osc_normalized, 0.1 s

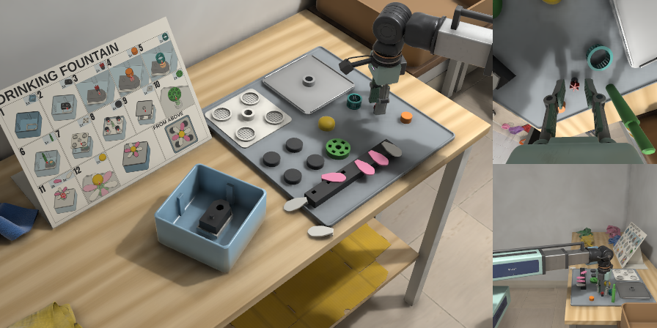R 283 -600 40, 0 0 -100, -50 -86 0, 33. Base. Camera 1320 125 1109, -45 -52 -72, -76 65 0

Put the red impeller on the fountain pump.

[0.000, 0.000, 0.000, 0.000, 0.000, 0.000, 0.99, 0.000, 0.000, 0.000]
